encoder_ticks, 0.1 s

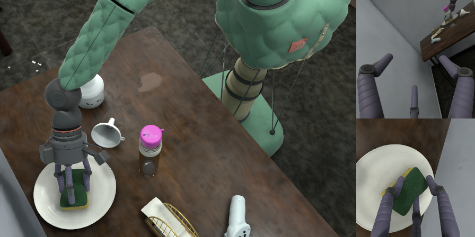R joints 74 38 29 47 53 34 -9, 348 -835 43, 60 -22 -77, 73 -26 64, 55. L joints 21 30 27 88 72 74 19, 559 105 259, 24 -97 -7, -95 -23 -21, 102. Torso joints 277. Camera 671 -802 890, -42 30 -86, 43 90 10
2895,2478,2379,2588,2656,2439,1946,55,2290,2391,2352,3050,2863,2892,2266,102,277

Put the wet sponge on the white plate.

2895,2480,2380,2587,2659,2437,1944,54,2289,2391,2353,3050,2863,2892,2266,102,277
